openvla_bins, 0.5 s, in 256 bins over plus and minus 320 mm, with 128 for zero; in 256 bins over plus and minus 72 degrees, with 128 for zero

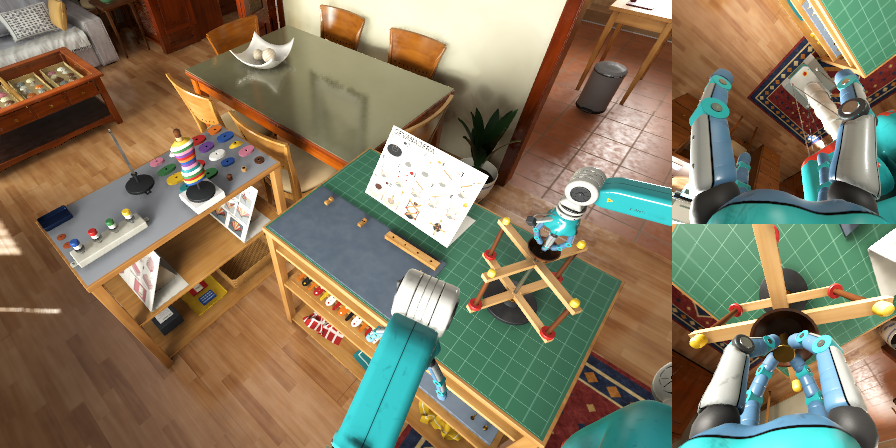R 571 53 1015, 2 65 76, 61 -61 50, 19, tips 0 -15 123, 15 0 123, 0 17 123, -17 0 123. L 117 238 638, 2 65 76, 67 -57 48, 126, tips 0 73 123, 73 0 123, 0 -73 123, -73 0 123. Base. Camera 1133, -2 -65 -76

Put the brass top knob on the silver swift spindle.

128 129 129 128 128 128 6 128 128 128 128 128 128 128 128 128 128 128 128 128 128 128 128 128 128 255 128 128 128 128 128 128 128 128 128 128 128 128 128 128 128
